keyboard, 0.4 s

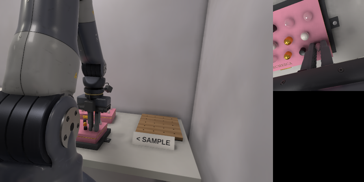R -143 254 532, 0 100 1, 99 0 -17, 11. Base. Camera 1174, 1 19 98, 100 -6 0

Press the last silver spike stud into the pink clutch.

> r3 w1 x11
